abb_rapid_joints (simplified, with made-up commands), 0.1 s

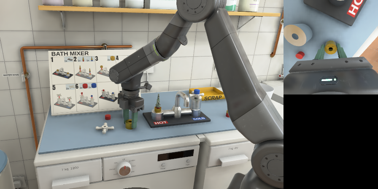R joints -1 42 81 0 56 -78, 587 -57 29, 0 0 -100, -98 20 0, 39. Torso joints 410. Base. Camera 71 589 471, 54 -76 -36, -81 -59 3
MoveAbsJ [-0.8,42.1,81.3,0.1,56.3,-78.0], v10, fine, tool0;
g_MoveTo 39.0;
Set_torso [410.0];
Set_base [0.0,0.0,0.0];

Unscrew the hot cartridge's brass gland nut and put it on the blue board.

MoveAbsJ [-0.7,42.2,81.2,0.1,56.4,-78.1], v10, fine, tool0;
g_MoveTo 58.0;
Set_base [-0.1,0.2,0.0];
